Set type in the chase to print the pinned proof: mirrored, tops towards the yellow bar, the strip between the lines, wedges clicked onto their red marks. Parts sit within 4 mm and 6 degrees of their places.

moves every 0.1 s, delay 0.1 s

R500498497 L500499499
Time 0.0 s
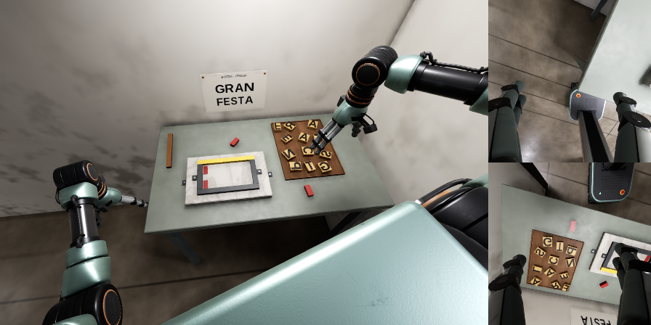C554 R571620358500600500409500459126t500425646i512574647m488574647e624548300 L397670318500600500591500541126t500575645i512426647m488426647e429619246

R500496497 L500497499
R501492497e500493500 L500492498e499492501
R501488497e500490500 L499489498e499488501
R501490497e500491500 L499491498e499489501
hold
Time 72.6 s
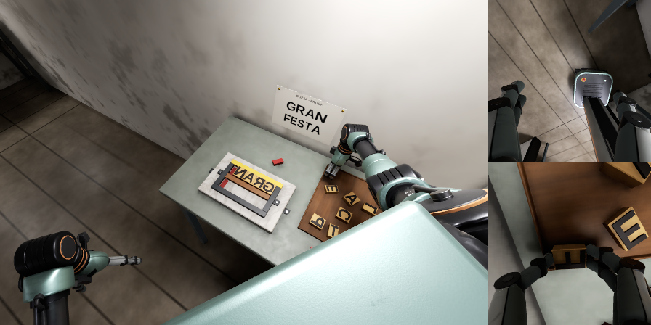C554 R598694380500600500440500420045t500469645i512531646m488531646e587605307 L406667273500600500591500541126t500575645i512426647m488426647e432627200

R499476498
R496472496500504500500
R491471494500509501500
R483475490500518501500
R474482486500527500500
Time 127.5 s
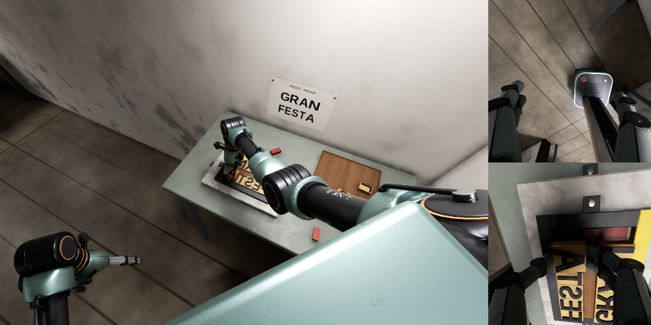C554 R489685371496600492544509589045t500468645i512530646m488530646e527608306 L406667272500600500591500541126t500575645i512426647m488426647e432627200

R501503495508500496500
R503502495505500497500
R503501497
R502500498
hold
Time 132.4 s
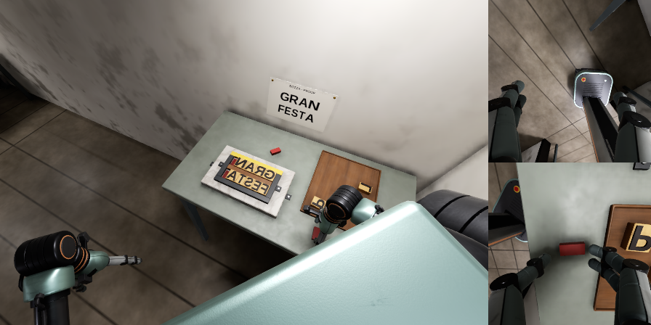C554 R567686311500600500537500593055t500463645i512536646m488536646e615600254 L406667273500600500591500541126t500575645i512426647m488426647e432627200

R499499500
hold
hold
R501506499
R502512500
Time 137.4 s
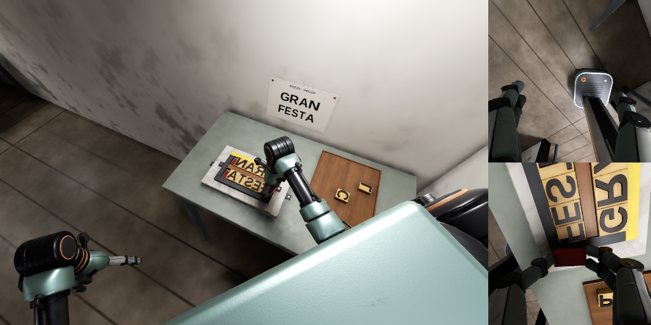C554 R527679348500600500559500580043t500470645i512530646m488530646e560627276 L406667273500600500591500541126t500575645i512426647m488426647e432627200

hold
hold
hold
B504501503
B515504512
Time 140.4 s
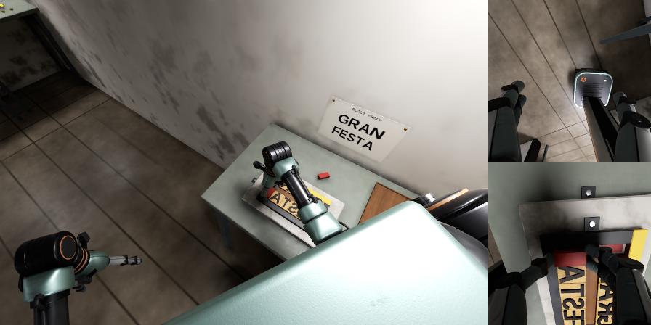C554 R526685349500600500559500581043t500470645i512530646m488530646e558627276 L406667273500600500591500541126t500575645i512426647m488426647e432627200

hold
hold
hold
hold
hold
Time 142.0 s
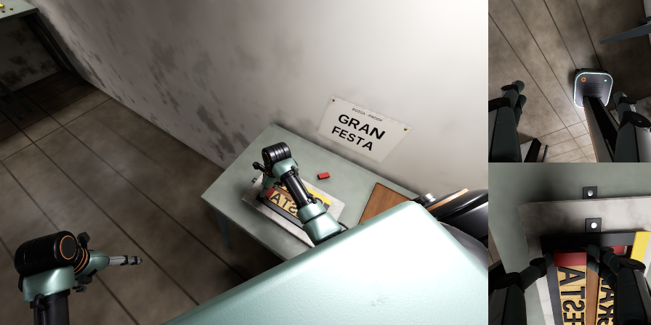C554 R526686349500600500559500581048t500468645i512532646m488533647e558627276 L406667273500600500591500541126t500575645i512426647m488426647e432627200

R501498499
R501494500t500499500
R500492500
R500493501t500499500
R500495501
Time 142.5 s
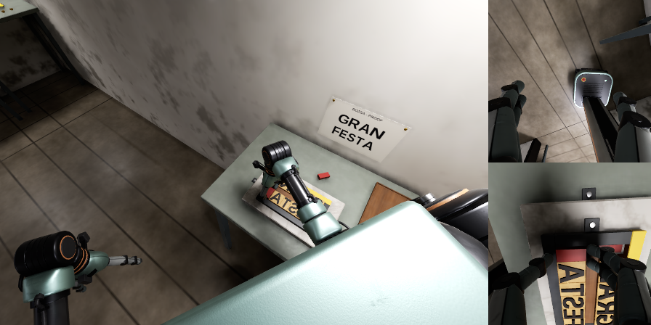C554 R526684349500600500559500581049t500467645i512533646m488533647e558627277 L406667273500600500591500541126t500575645i512426647m488426647e432627200

R500497501
hold
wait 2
Rt500508500i500492500m500492500
Rt500512500i500488500m500488500
Rt500512500i500488500m500488500
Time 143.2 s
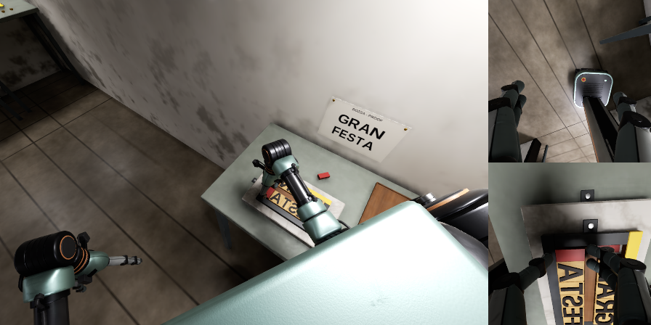C554 R525683350500600500559500581042t500470645i512529647m488529647e558627277 L406667273500600500591500541126t500575645i512426647m488426647e432627200

Rt500502500i500499500m500498500
Rt500506499i500495499m500495499
Rt500501500i500499500m500499500
Rt500506499i500495499m500495499
Rt500501500i500498500m500498500
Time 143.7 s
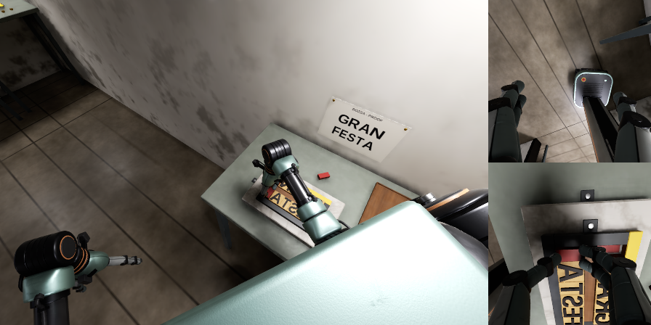C554 R525683350500600500559500581021t500481645i512520646m488519646e558627277 L406667273500600500591500541126t500575645i512426647m488426647e432627200

Rt500502500m500498500
Rt500507498i500495499m500495499
R500500499t500501500i500499500m500499500
R500502499t500497501m500501501
R501504499i500502501m500502501
R501504499
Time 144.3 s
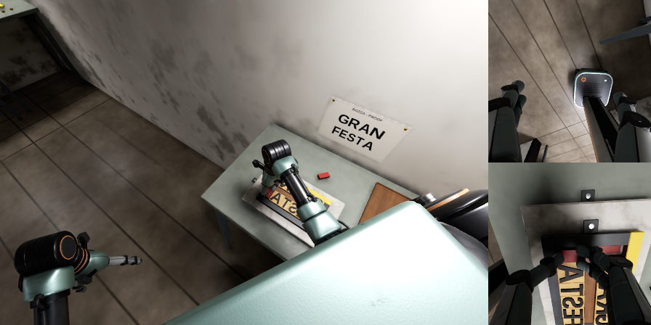C554 R525684350500600500559500581019t500482645i512518646m488518647e558627277 L406667273500600500591500541126t500575645i512426647m488426647e432627200

R501505499
R500507499
R500509499
R501511499m500502501
R501511499t500499501
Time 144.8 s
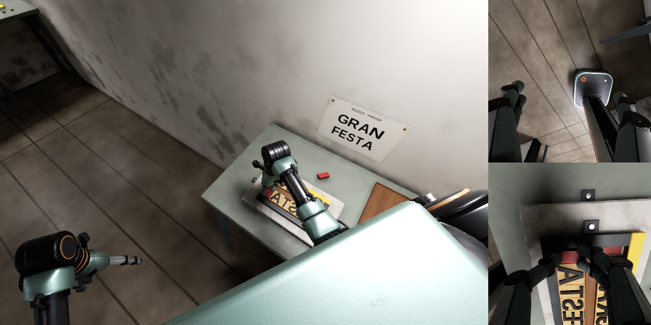C554 R525685351500600500559500581020t500481645i512518646m488518646e557627279 L406667273500600500591500541126t500575645i512426647m488426647e432627201

hold
R501511499t500501500i500498499m500499500
Rt500505498i500495498m500496499
Rt500509497i500492497m500493498
R501505499t500507498i500495498m500495499
R501493499t500496501i500507501m500505501
R501483498t500481503i500520502m500516502
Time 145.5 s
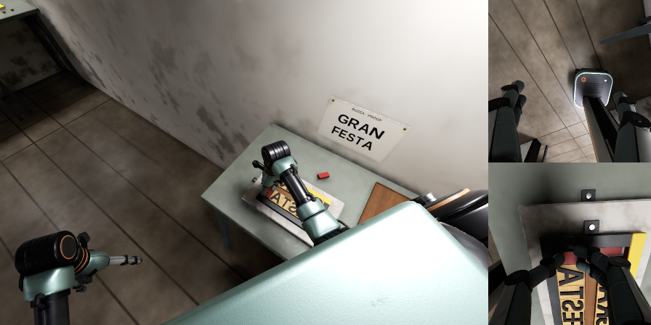C554 R525685350501600500558500581010t500487642i512513644m488515644e557627278 L406667273500600500591500541126t500575645i512426647m488426647e432627201

R502478499t500477503i500522502m500520502
R506482499501502500500
R513488503500504500500
R524494508500507500500
R537498515500510500500
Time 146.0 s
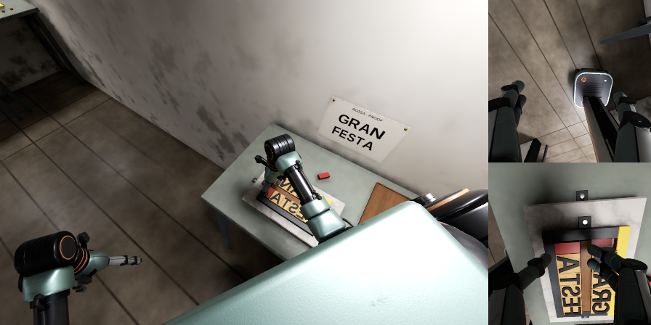C554 R529677351500600500562500579055t500463646i512535646m488535647e564626280 L406667273500600500591500541126t500575645i512426647m488426647e432627200

R550500519500514500500
R560500523500517500500 L501499500
R566500524500519500500
R567500524500520501500
R566503524500519500500
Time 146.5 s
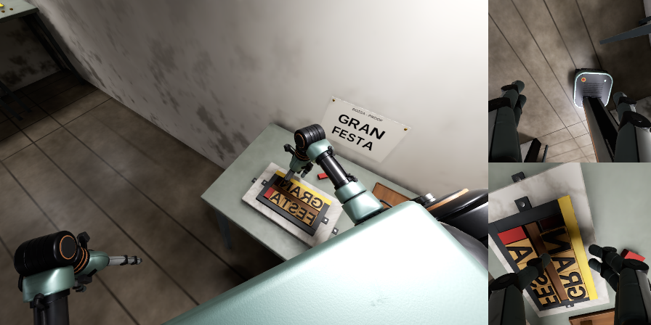C554 R558678362500600499582500558056t500463646i512536646m488536647e588615289 L406666273500600500591500541126t500575645i512426647m488426647e432627200

R560508523501517500500
R549512519501515500500
R537514513500512500500
R522513508500507499500
R512510503501503499500
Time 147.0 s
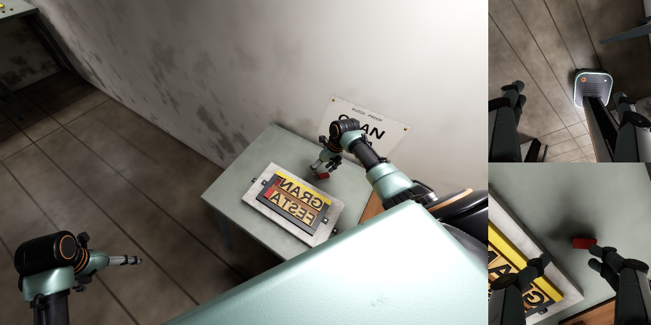C554 R584683373499600499594501533056t500463646i512536646m488536647e593608297 L406666273500600500591500541126t500575645i512426647m488426647e432627200

R505506500
hold
hold
hold
hold
R499499499
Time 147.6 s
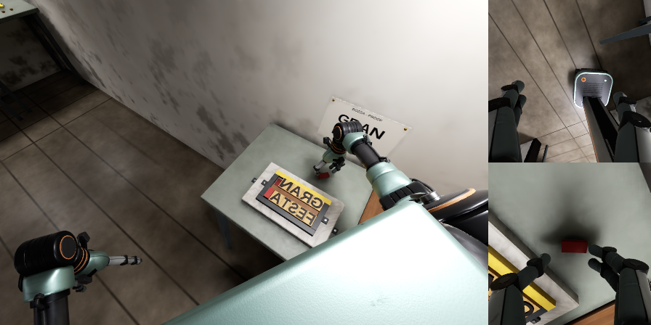C554 R587686374500600500595500532056t500463646i512536646m488536647e593608297 L406667273500600500591500541126t500575645i512426647m488426647e432627200

hold
R498498499
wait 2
R500499499
hold
R500499499500501500500
R501502500500502500500
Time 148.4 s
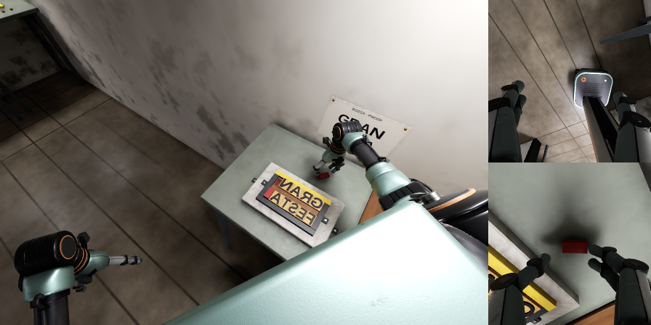C554 R586686374500600500595500531056t500463646i512536646m488536647e593608297 L406667273500600500591500541126t500575645i512426647m488426647e432627200

R502505500500503500500
R503509501500505500500
R504512502500506500500
R504514501
R502513500
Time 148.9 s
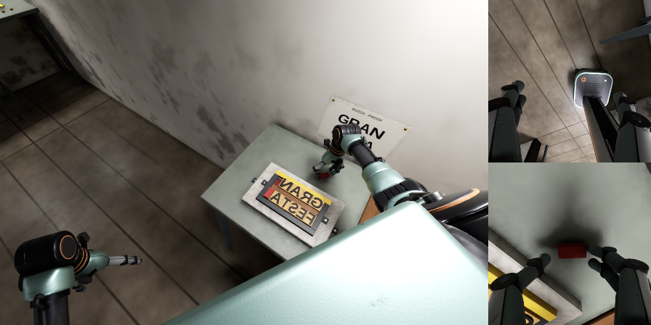C554 R588692375500600499597501524056t500463646i512536646m488536647e589609300 L406667273500600500591500541126t500575645i512426647m488426647e432627200

R500510499
R500506499501501499500
R500503499
R500501498500500500500
hold
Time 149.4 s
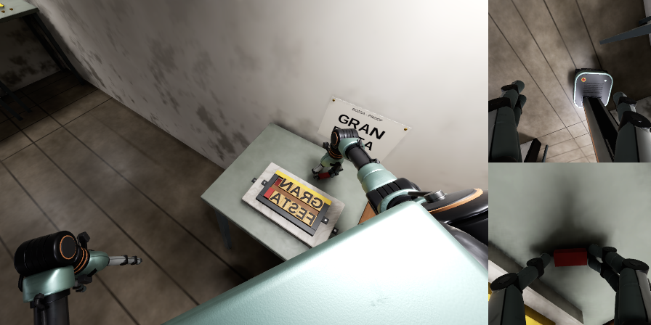C554 R588695375500600500597500523056t500463646i512536646m488536647e587609300 L406667273500600500591500541126t500575645i512426647m488426647e432627200

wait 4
R500498499
hold
hold
hold
Rt500505500i500495500m500495500
hold
R500499498t500505500i500495500m500495500
Rt500505500i500495500m500495500
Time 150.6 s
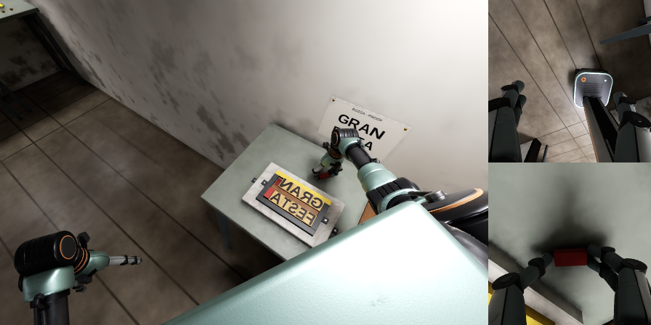C554 R588695375500600500597500524050t500466646i512533646m488533647e587609301 L406667273500600500591500541126t500575645i512426647m488426647e432627200

Rt500502500i500499500m500499500
Rt500506498i500497499m500496499
Rt500511497i500493498m500492498
Rt500514496i500490498m500490498
R500495499t500512497
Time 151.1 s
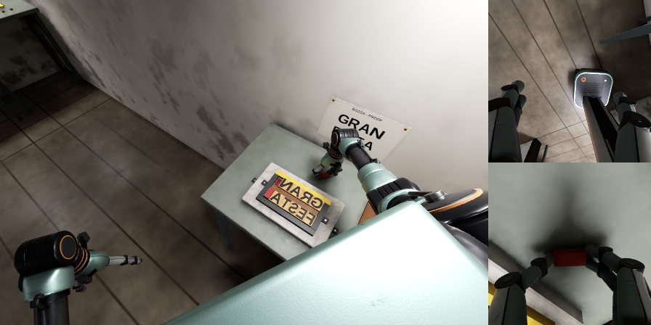C554 R588695375500600500597500524043t500470645i512530646m488530646e587609300 L406667273500600500591500541126t500575645i512426647m488426647e432627200

R500490499t500513497i500489498m500489498
R500483499
R498476499i500490498
R493471497500497500500
R484469495500494500500
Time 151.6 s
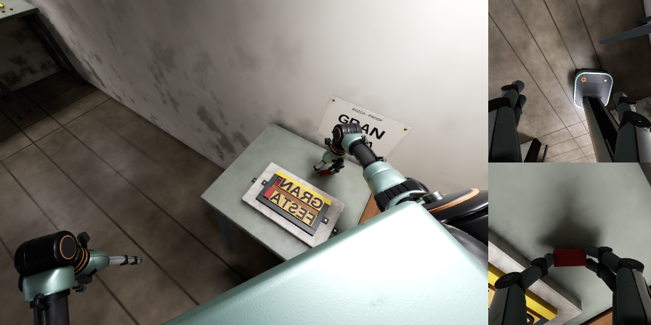C554 R588688375500600500597500524043t500470645i512530646m488530646e591608299 L406667273500600500591500541126t500575645i512426647m488426647e432627200

R471473493500489500500
R456480490500484500500
R444488487500479500500
R434493486500475500500
R434497486500474500500
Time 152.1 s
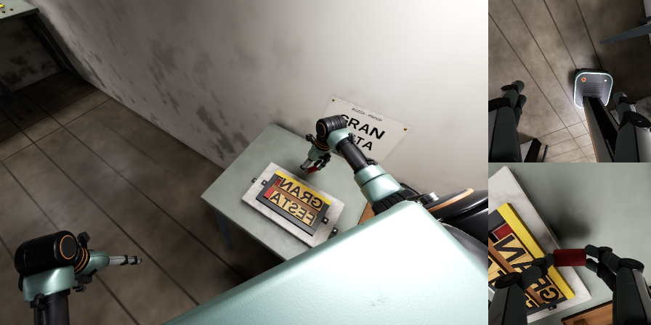C554 R563677370501600500584499555043t500470645i512530646m488530646e586614293 L406667273500600500591500541126t500575645i512426647m488426647e432627200

R437499486500475501500
R446501487499479501500
R460503490500485500500
R474504494500490500500
R486504496500495500500
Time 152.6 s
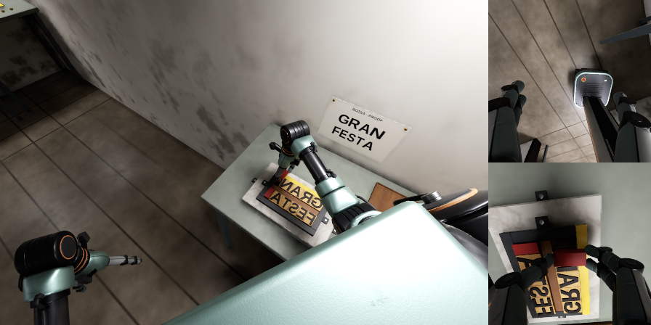C554 R538678364500600500561500580043t500470645i512530646m488530646e567622290 L406667273500600500591500541126t500575645i512426647m488426647e432627200

R495503498500498500500
hold
hold
hold
R501503499
R501508498500499500500
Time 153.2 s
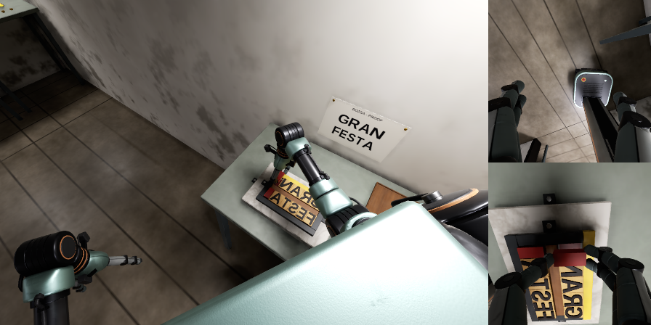C554 R536680364500600500559500581043t500470645i512530646m488530646e565622290 L406667273500600500591500541126t500575645i512426647m488426647e432627200

R501510498
R501509499500499501500
R501508499
R501507499
R500504499
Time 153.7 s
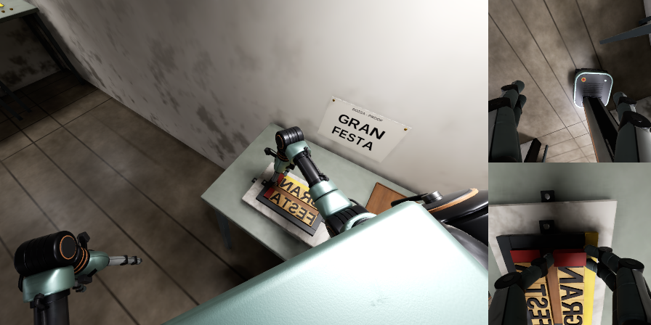C554 R537685364500600500558501581043t500470645i512530646m488530646e565622289 L406667273500600500591500541126t500575645i512426647m488426647e432627200

R500502499
R500501499
hold
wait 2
Rt500507499i500495499m500495499
Rt500501500i500499500m500499500
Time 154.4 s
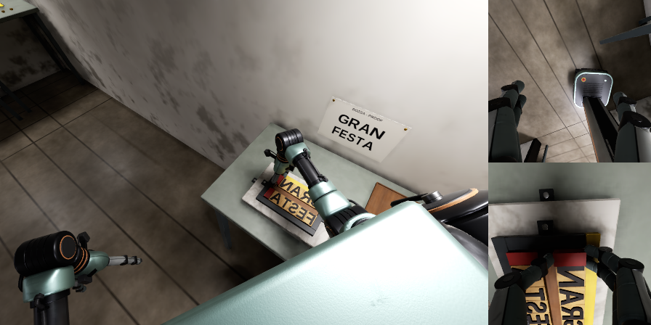C554 R537686364500600500558500581043t500470645i512530646m488530646e564623289 L406667273500600500591500541126t500575645i512426647m488426647e432627200

Rt500499500i500502500m500502500
Rt500498500i500503500m500503500
Ri500502500m500502500
hold
R500497499t500499500
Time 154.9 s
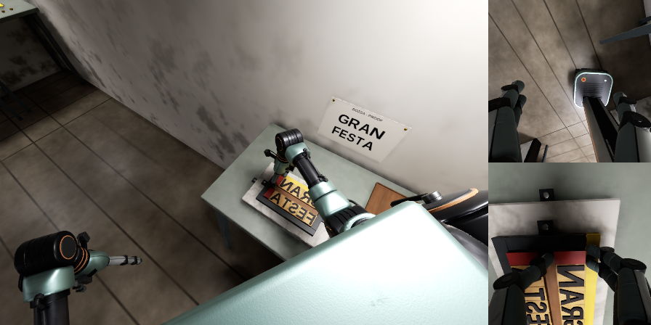C554 R537686364500600500558500581048t500467645i512533646m488533647e564623289 L406667273500600500591500541126t500575645i512426647m488426647e432627200

R500494499
R500492500t500499500
R499493501
R499494501
hold
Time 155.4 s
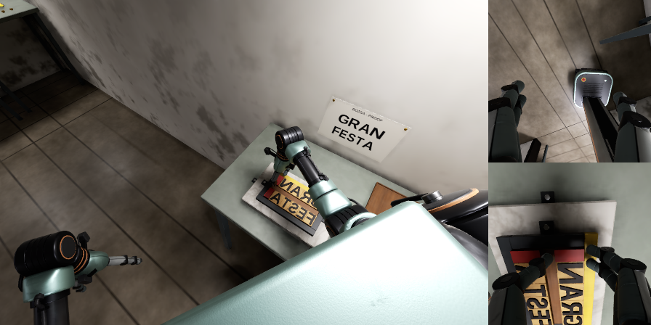C554 R536683364500600500558500581049t500466645i512533646m488533647e565622290 L406667273500600500591500541126t500575645i512426647m488426647e432627200

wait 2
Rt500508500i500492500m500492500
Rt500512500i500489500m500488500
Rt500512500i500489500m500488500
Rt500502500i500499500m500498500
Rt500506498i500495499m500495499
